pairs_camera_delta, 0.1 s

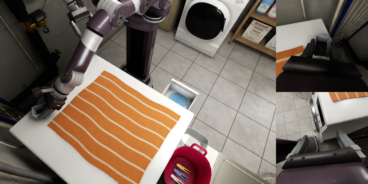R -255 -305 886, 39 81 43, -63 58 -52, 94. L -403 78 705, -72 60 34, -45 -79 42, 49. Camera 1700, 6 -51 -86

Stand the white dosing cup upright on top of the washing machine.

R: position x=+0 y=+0 z=+0 | L: position x=+0 y=+1 z=+0 rotation rx=+0.1 ry=+0.0 rz=+0.0 grip=-5
